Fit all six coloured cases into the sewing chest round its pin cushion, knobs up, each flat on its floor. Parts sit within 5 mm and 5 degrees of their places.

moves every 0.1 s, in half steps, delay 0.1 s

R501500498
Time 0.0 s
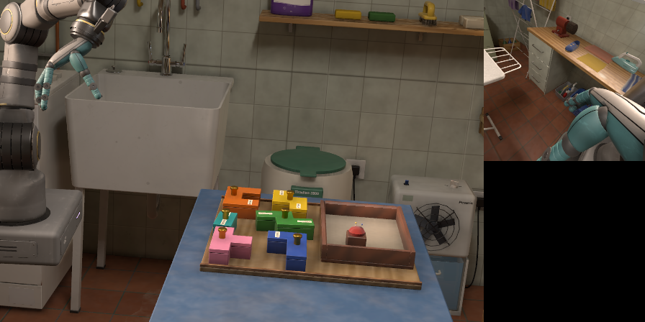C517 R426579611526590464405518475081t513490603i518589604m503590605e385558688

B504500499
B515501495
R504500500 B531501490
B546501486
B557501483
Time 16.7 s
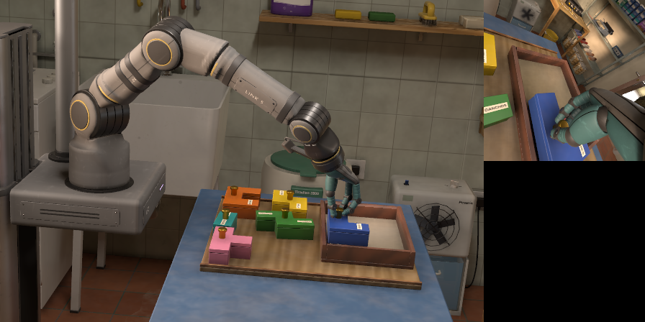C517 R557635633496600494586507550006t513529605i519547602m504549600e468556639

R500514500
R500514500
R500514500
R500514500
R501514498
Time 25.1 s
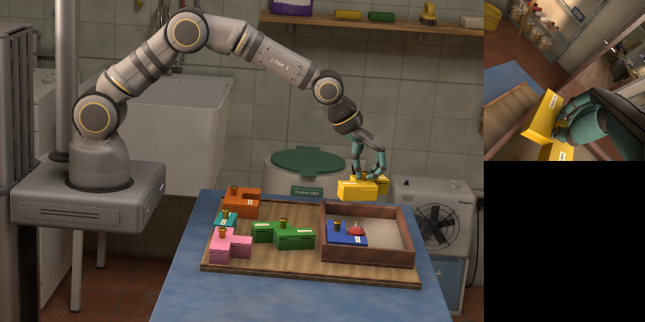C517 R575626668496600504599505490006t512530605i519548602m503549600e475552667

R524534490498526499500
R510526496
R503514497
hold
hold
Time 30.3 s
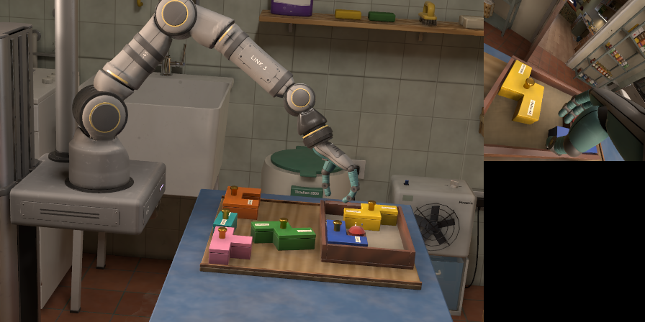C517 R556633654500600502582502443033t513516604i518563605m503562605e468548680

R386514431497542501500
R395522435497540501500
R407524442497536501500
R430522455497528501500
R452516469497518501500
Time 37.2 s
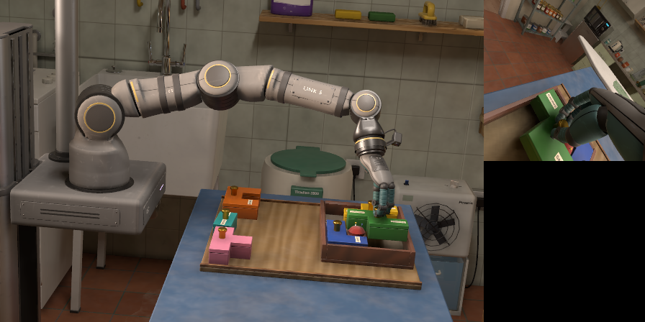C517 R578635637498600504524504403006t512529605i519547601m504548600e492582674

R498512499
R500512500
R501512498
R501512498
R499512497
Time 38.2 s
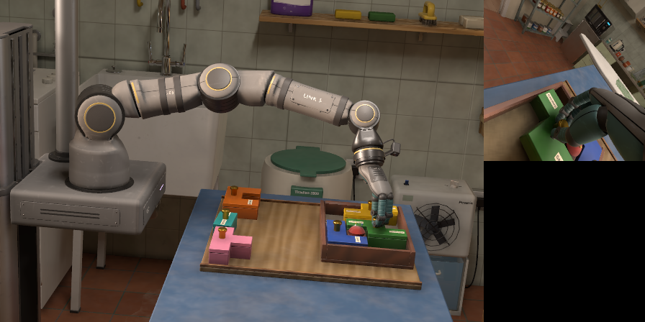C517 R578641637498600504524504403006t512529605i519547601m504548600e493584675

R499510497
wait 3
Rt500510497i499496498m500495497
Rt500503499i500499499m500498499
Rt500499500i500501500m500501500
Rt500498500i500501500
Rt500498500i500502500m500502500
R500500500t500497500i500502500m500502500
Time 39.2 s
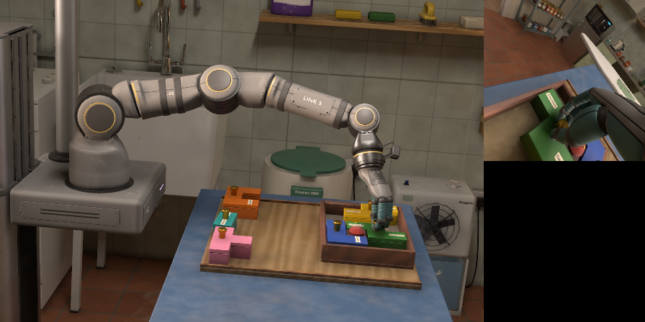C517 R578642637498600504524504403009t513528605i519549602m503550601e493584674

R500494500t500492500i501507502m500507502
R500482500t500485499i500514503m500512503
R500464500t500486499i499513503m500511503
R497450501t500493500i498508502m500507503
R486452507500502500500t500499500i498502501m500502502
R469460517500504500500t500502500i499499500
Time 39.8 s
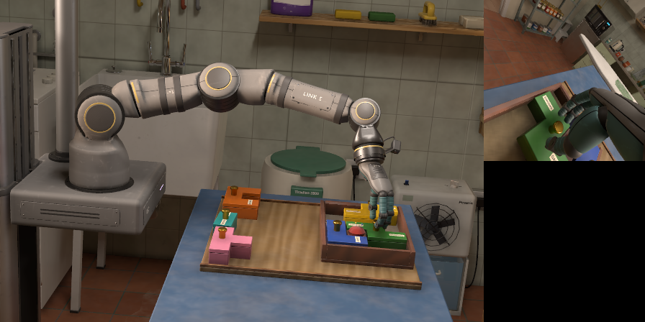C517 R578638637498600504524504403036t513514604i519563605m503562604e493583674

R440476536500508500500i500498500
R416488551498510499500
R392496566498514499500
R379500573498514499500
R373500577497516501500e409428583
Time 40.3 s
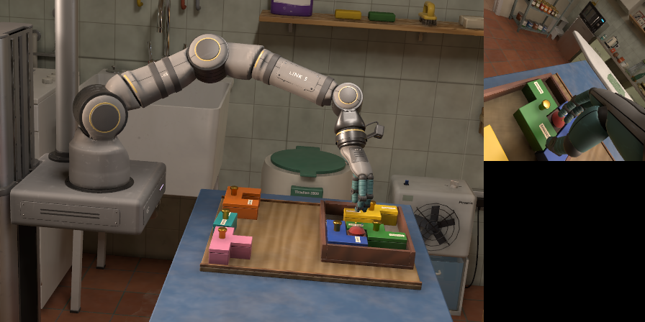C517 R566633645499600503519503402033t513516604i518562605m503562605e484568687

R370500578497516501500e405438573
R372498579497516501500e403446561
R373498577499516502500e400450547
R373500577499516502500e401454535
R373502577499516502500
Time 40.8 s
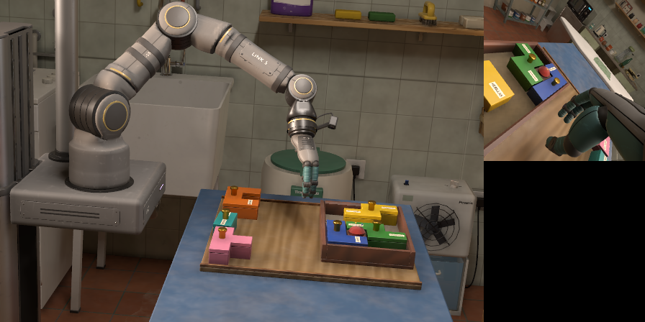C517 R540633661500600502508502400033t513516604i518562605m503562605e465554701

R373508577497516501500
R375514576497516501500
R386520571497514501500
R398524563497512501500
R424520548499510502500
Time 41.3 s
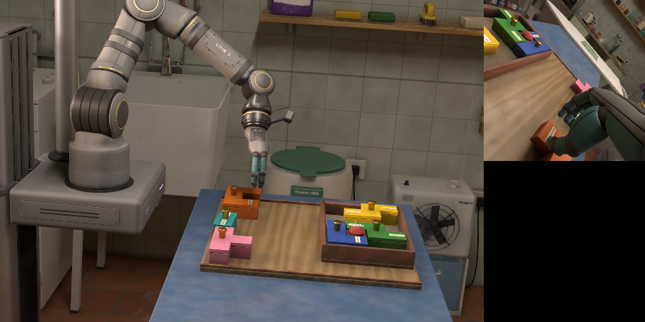C517 R514635677501600501497501400033t513516604i518562605m503562605e445547705

R446516532
R472508516
R489504506499502502500
hold
hold
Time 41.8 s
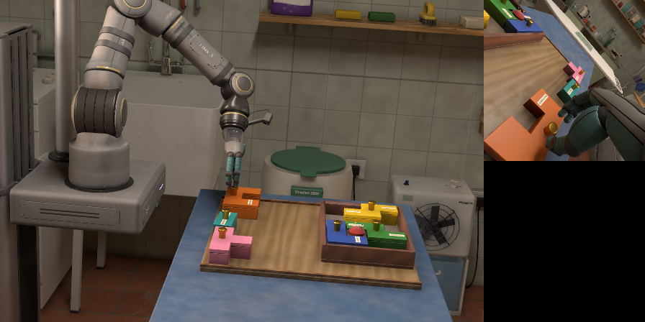C517 R503638684500600500493500400033t513516604i518562605m503562605e439545706

hold
hold
R503506499
R503512499
R504520500
R503524497
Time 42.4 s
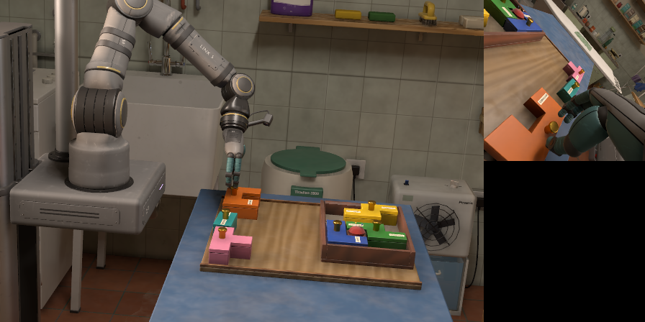C517 R503639685500600500492500400033t513516604i518562605m503562605e439546707

R503524497
R501520498
R501512498
hold
hold
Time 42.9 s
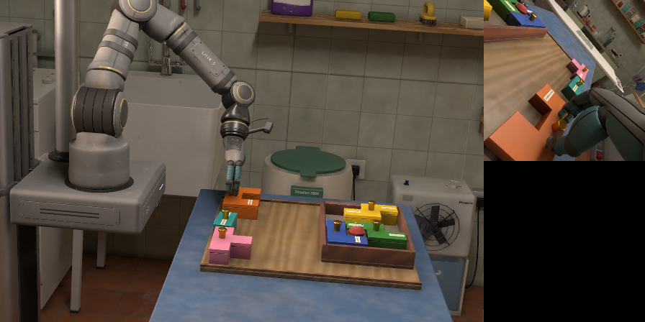C517 R503643685500600500492500400033t513516604i518562605m503562605e441548709

hold
Rt501506500i500496500m500495500
Rt500506501i501496501m500496501
Rt500507500i501492498m500492497
Rt500507500i500492498m500492497
Rt501508499i500492498m500493497
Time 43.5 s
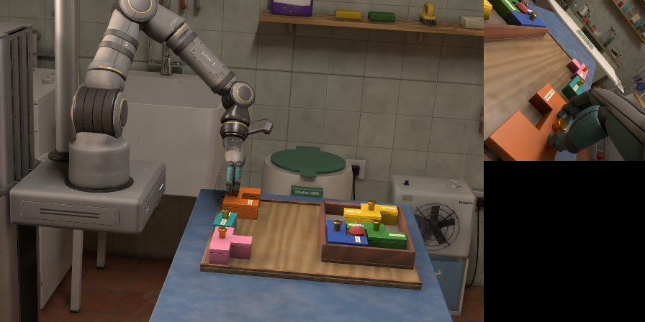C517 R503644685500600500492500400024t513521605i519558606m503558605e441549709

Rt501508500i499492498m500493497
Rt501508499i499493497m500493496
Rt501508499i499493497m501493496
Rt500510498i500493497m501493496
Rt500511497i500493497
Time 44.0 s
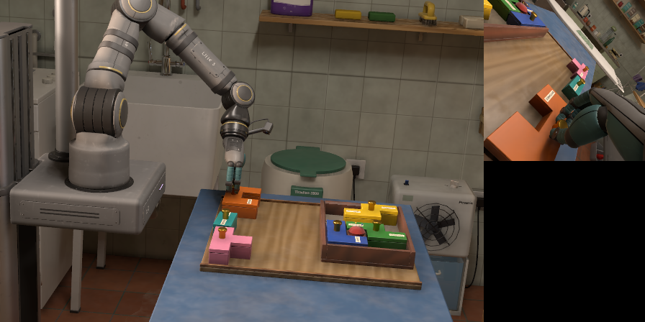C517 R503644685500600500492500400007t514528605i518548602m503548600e441549709

Rt499512497m500493496
Rt499513496i499493497
Rt498513496
hold
R501494498
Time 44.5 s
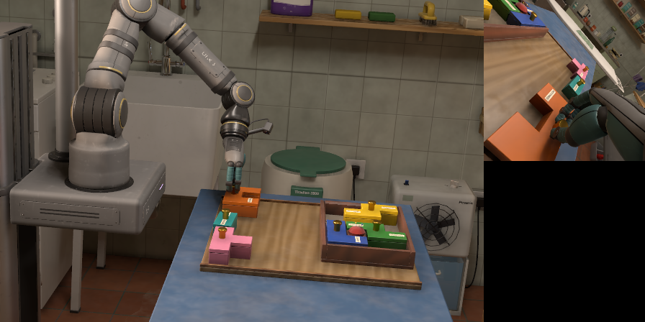C517 R503644685500600500492500400006t513529605i519547602m503548600e441548709

R501484498
R501466498
R501446498
R506430496
R514420493
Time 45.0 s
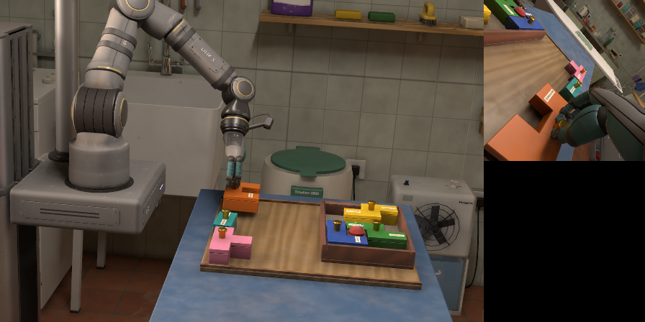C517 R503639685500600500492500400006t512529605i519547602m503548600e439546707

R534426486
R558442476502502501500
R586464466
R609482457503502499500
R624494452503502499500
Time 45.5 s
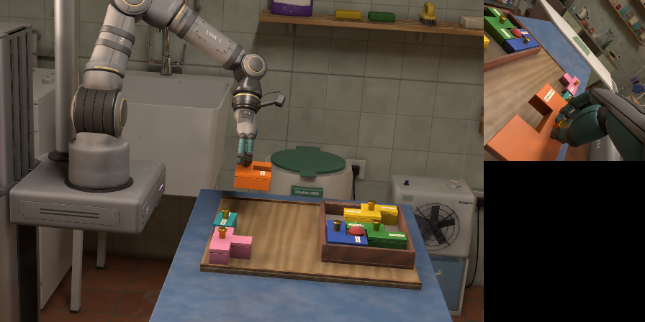C517 R511626682499600501492501400006t512529605i519547602m503548600e441544702

R632498449503502499500
R634500448503504499500
R634500448
R630502448503502499500
R624504452503502499500
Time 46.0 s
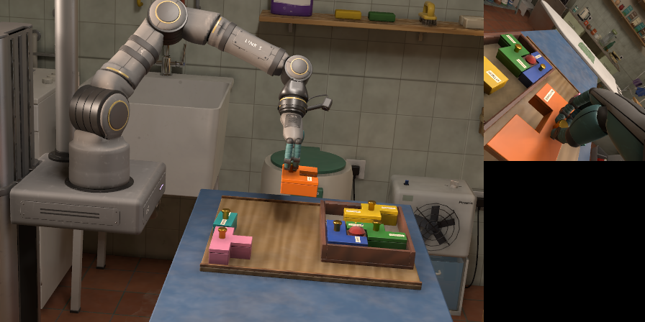C517 R537625672499600502489502401006t512529605i519547602m503548600e463555704

R606512458
R586526466503502499500
R557534478
R531534487
R511524494
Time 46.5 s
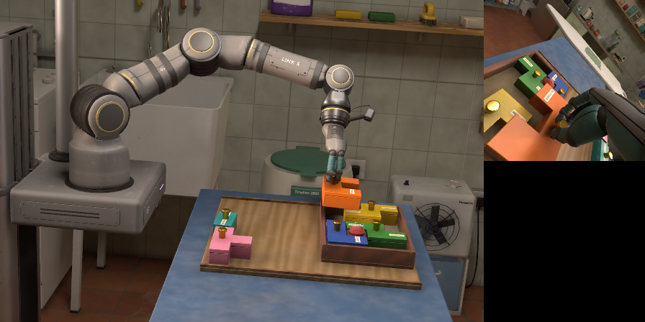C517 R558628663499600503488503401006t512529605i519547602m503548600e482570696

hold
hold
hold
R501500498
hold
R501500498501500498500
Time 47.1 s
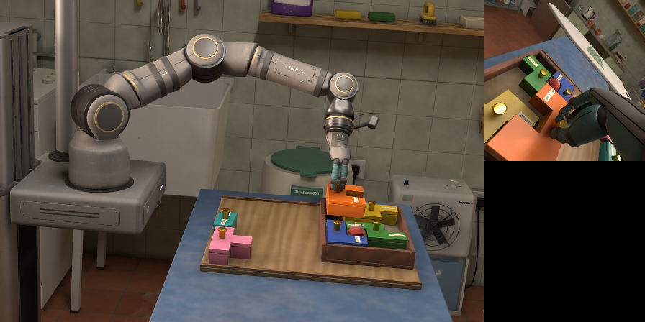C517 R560632663499600504488504401006t512529605i519547602m503548600e483572695

R498502499502498496500
R498504499502496494500
R496508498502498494500
R499510497502498496500
R501512498
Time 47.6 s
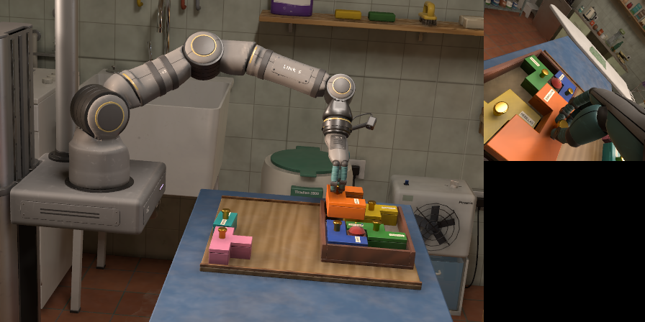C517 R559633663502600505489505401006t512529605i519547602m503548600e482570696

R501512498
R501512498
R499512497
R499512497
R498512499
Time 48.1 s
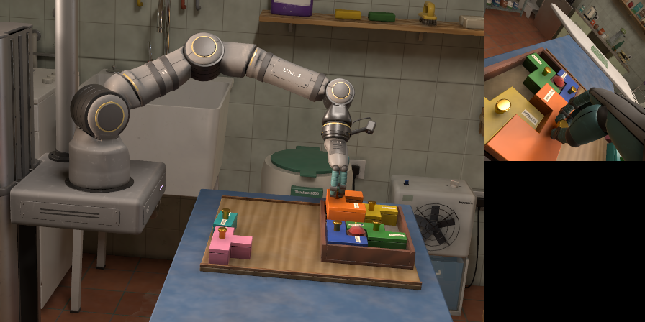C517 R560635663502600505490505401006t512529605i519547602m503548600e482571696

R500512500
R500512500
R501512498
R499512497
R499512497
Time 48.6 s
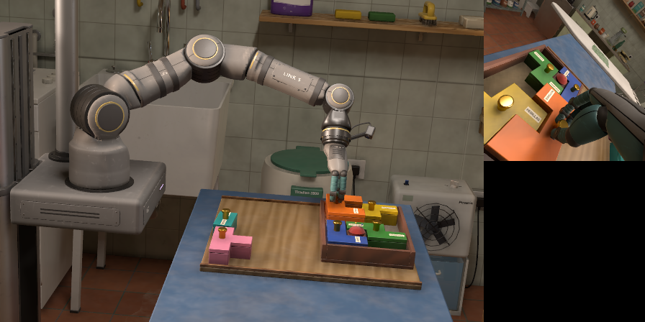C517 R560638663502600505490505401006t512529605i519547602m503548600e482572696

R499512497
R500512500
R501512498
R500512500
R499512497
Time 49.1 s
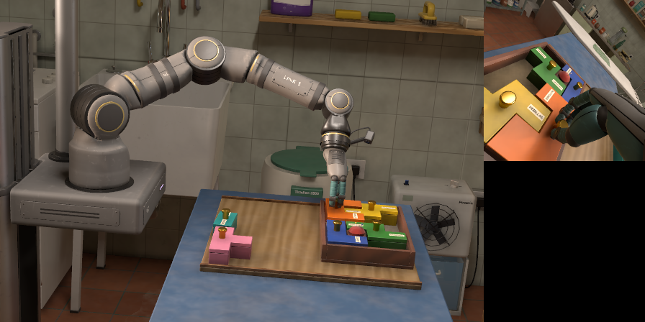C517 R560641663502600505490505401006t512529605i519547602m503548600e483573697

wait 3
R500502500
hold
hold
Rt500506498i500497499m500497498
Rt500499500i500499500m500499500
Ri500501500m500501500
Rt500498500i500502500m500502500
Rt500498500i500503500m500503500
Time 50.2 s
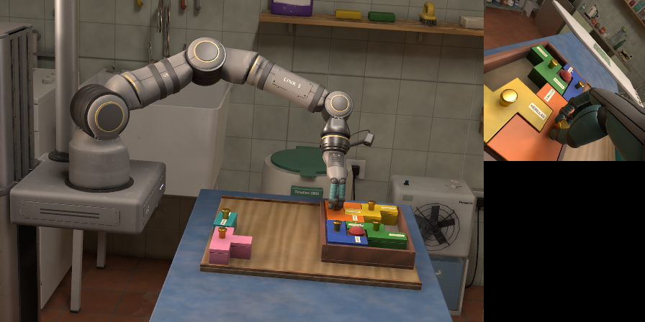C517 R559642663502600505490505401008t512528605i519548602m503549600e483574697

Rt500497500i500503500m500503500
R501494498t500486499i500513502m500511503
R501484498t500485499i499513503m500512504
R499464497
R495450496500502500500t500497500i499504501m500504502
R483450493500506500500t500501500i499500500
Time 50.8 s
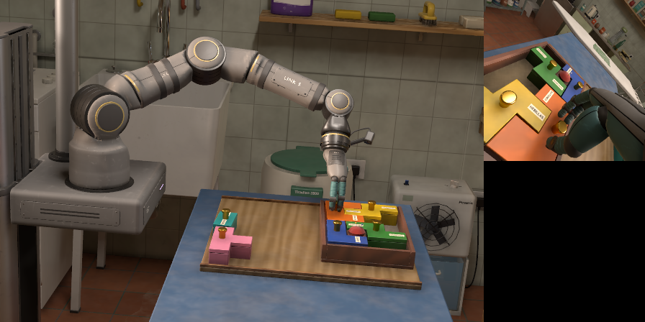C517 R559640663502600505490505401034t512515604i518562605m503561604e483573697

R466462488500514500500t500503500
R437478480497526501500
R409490473497538501500
R386496466497548503500e452460526
R373498462498554504500e451458523
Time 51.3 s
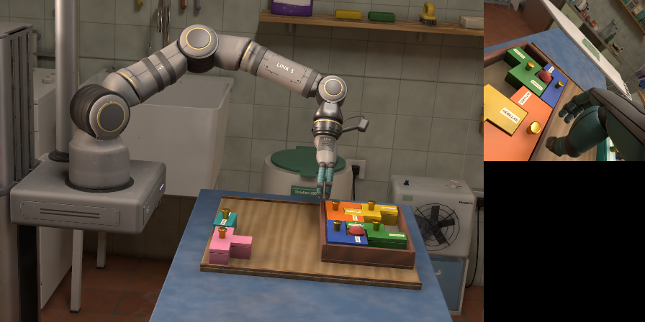C517 R551633661503600504478504403033t512516604i517562605m503562605e478566698

R365500459498556504500
R364502458498556504500
R362508457498558504500
R364514458498556506500
R373520462498554506500
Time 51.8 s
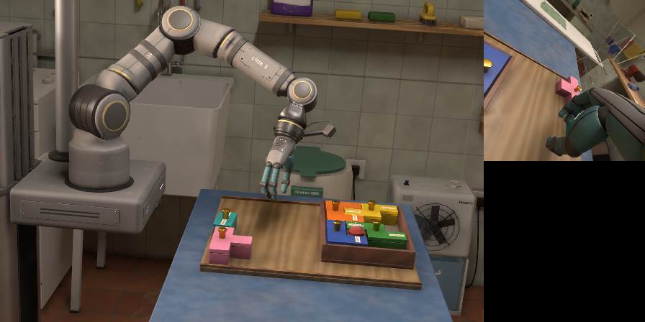C517 R524633653503600502443503418033t512516604i517562605m503562605e468557702

R386524466498546506500
R413522475498536504500
R440516482499524502500
R470510490499514502500
hold
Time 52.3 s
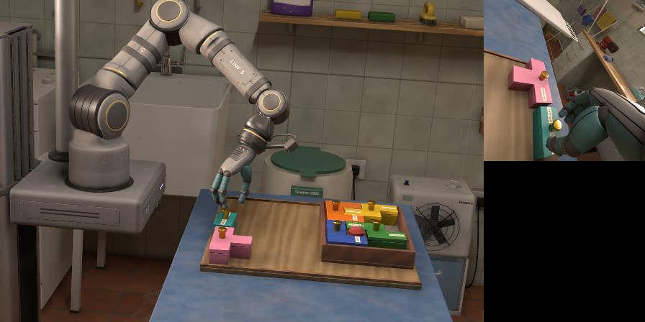C517 R502638647501600500421501439033t512516604i517562605m503562605e463553701

hold
hold
hold
R501506498
R501512498
R501520498
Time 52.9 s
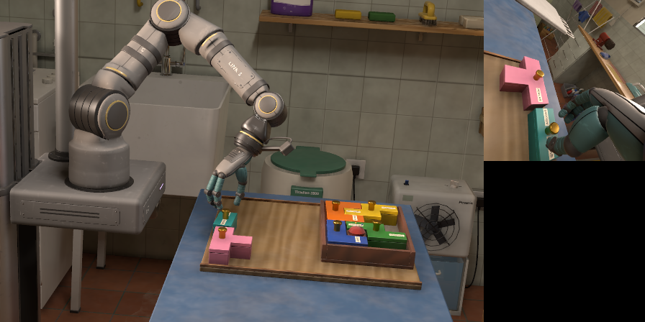C517 R501638646500600500419500442033t512516604i517562605m503562605e463553701

R500524500
R500522500
R501518498
R501512498
hold
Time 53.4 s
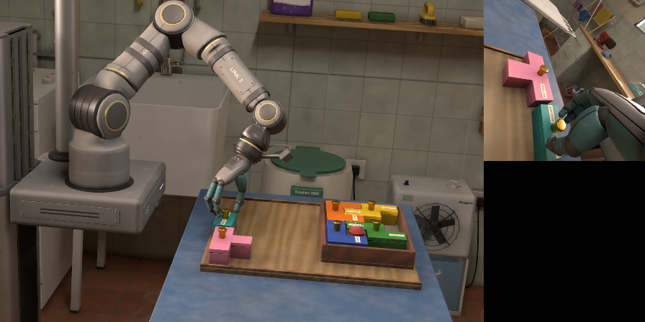C517 R501643646500600500419500442033t512516604i517562605m503562605e465555702

hold
hold
Rt501504501i501496501m500496501
Rt500505501i502496501
Rt500507501i501492499m500492498
Rt500508500i500492498m500492497
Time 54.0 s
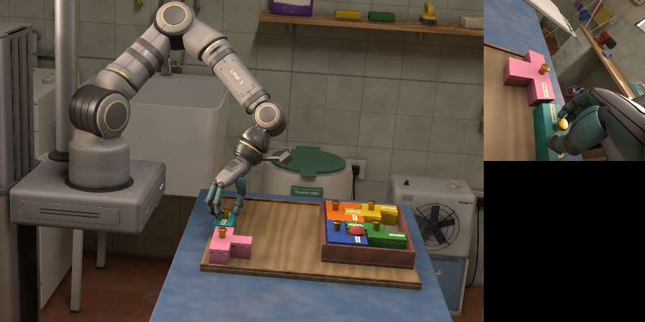C517 R501644646500600500419500442028t513519605i518559606m503560605e466556702

Rt501509499i500492498m500493497
Rt501509499i500492498m501493497
Rt502509499i499493498m501493497
Rt501509499i499493497m501493496
Rt501510498i499493497m500493496
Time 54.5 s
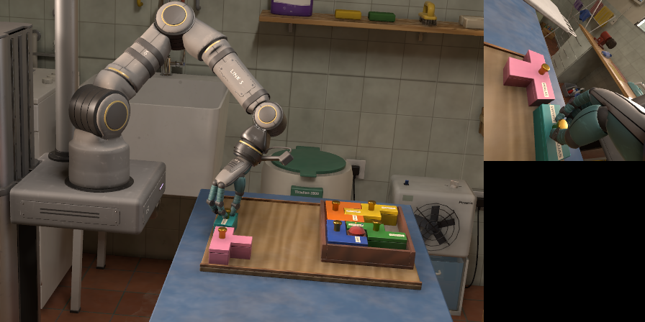C517 R501644646500600500419500442008t514529605i519549603m504550601e466556702

Rt500512497i499493497
Rt499513496i499493497
hold
hold
R501490498
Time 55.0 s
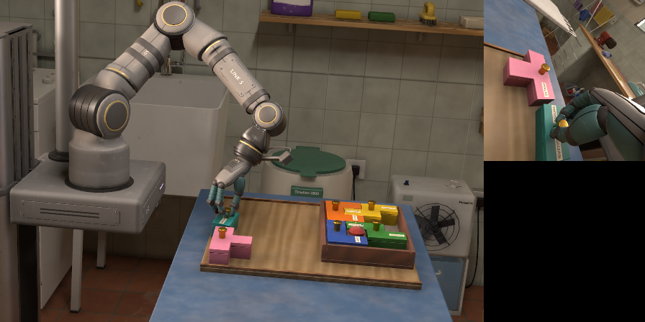C517 R501644646500600500419500442006t514530605i518548603m503548600e466556702

R501478498
R501454498
R501436498
R509422495500494500500
R521422491500488500500
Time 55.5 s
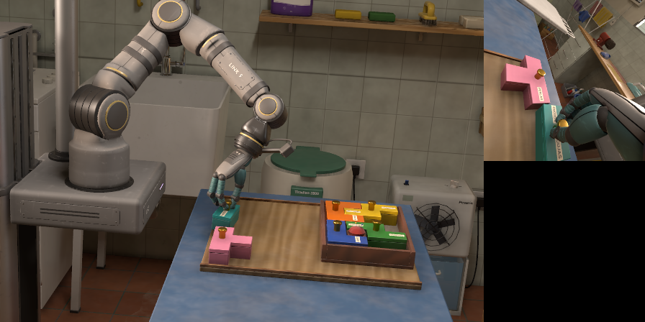C517 R501638646500600500419500442006t513530605i518548603m503548600e463553701

R547434485501472498500
R573452476501456498500
R602474469501438498500
R622488462499426497500
R634498460500420496500
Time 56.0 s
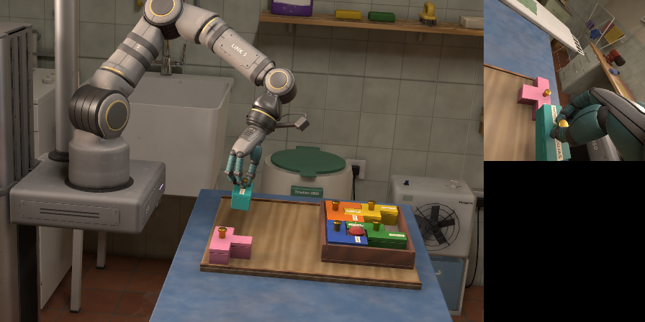C517 R511625643501600501433501426006t513530605i518548603m503548600e461550698

R639500458500416496500
R639500458502416496500
R639500458502416496500
R639500458502416494500
R640500456502414494500
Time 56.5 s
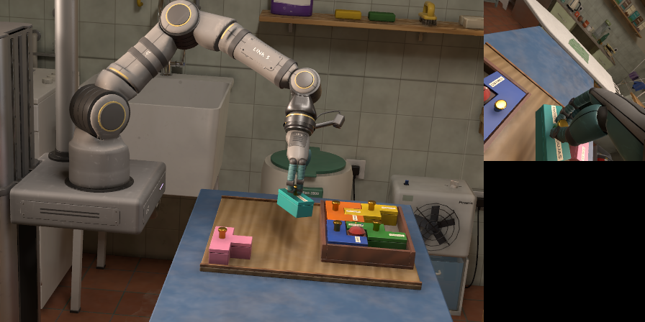C517 R538625635502600502485502401006t513530605i518548603m503548601e471554692

R640500456502414494500
R640500456504416495500
R634502459504420495500
R625506461504424495500
R600518468502438494500
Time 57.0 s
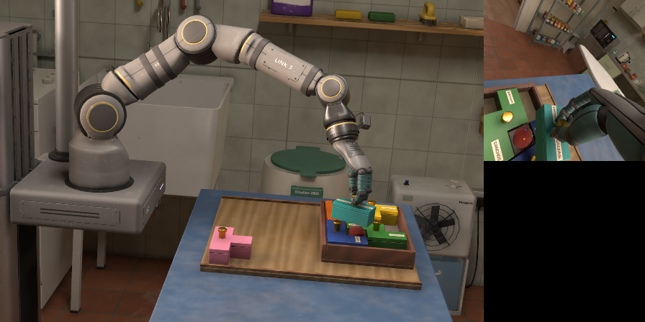C517 R567625626501600505543504410006t514530605i518548603m503548601e482560676

R574530474502454496500
R543536485502472496500
R523532492
R507520499
hold
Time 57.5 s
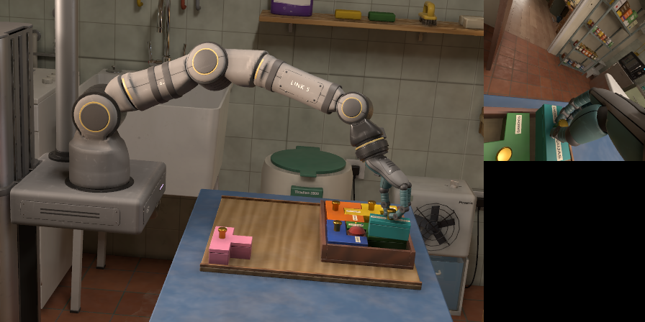C517 R581630621501600506569504428005t513530605i518548602m503548601e488571663

hold
R500500500
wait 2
R500500500500498500500
R498502499498494499500
R497502501497492497500
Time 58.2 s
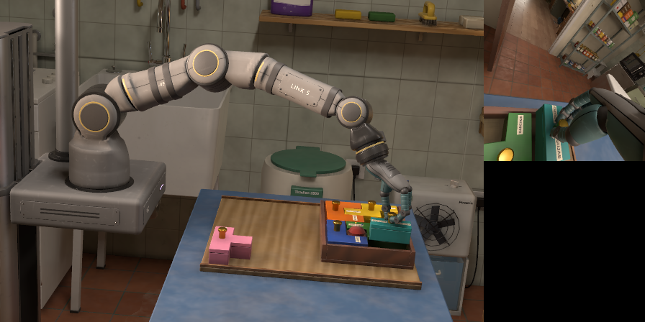C517 R582632621502600507570504428005t513530605i518548602m503548601e488571663

R497504501497492497500
R497506501497494497500
R498510499
R500510500
R500512500
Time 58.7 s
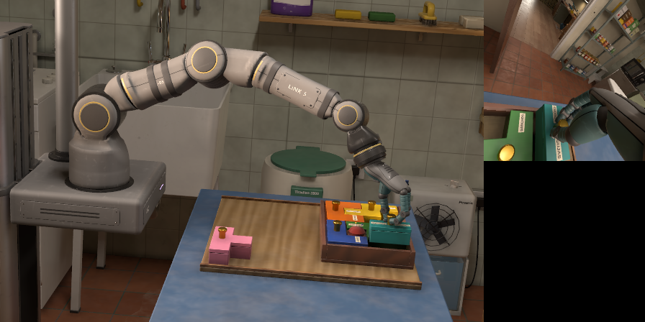C517 R582633622503600505573501432005t513530605i518548602m503548601e488569663

R500512500
R499514497
R499512497
R498512499
R500512500
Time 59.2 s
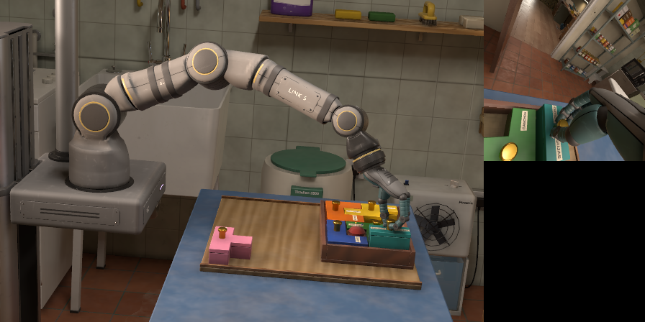C517 R582635622503600505573501432005t513530605i518548602m503548601e488570663

R500512500
R500512500
R499512497
R498512499
R498514499
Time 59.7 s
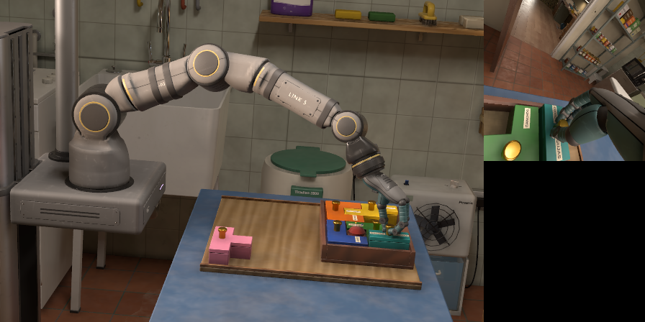C517 R581638622503600505573501432005t513530605i518548602m503548601e488571663

R500514500
R500514500
R500512500
R499512497
R498510499
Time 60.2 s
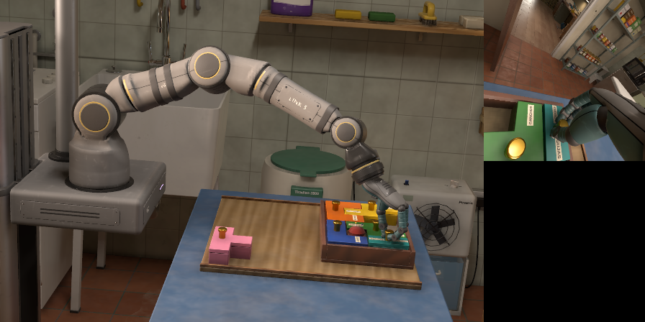C517 R581641622503600505573501432005t513530605i518548602m503548601e489572663

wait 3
Rt500506499i500497499m500497499
Rt500499500i500499500m500499500
Ri500501500m500501500
Rt500498500i500502500m500502500
Rt500498500i500503500m500503500
R501502498t500497500i500503500m500503500
R501494498t500486499i500512502m500511502
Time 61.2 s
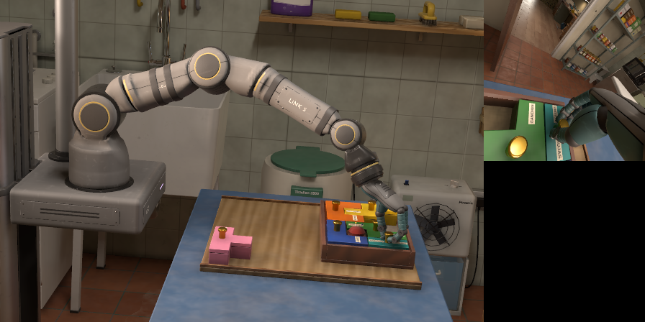C517 R581642622503600505573501432009t514529605i518550603m503550601e489572663

R501484498t499483499i500514502m500512503
R498466499t499484498i500511502m500509503
R496452500t499495500i500504501
R483452499500510500500t500501500i500499500m501500501
R466462499500524500500t500504501
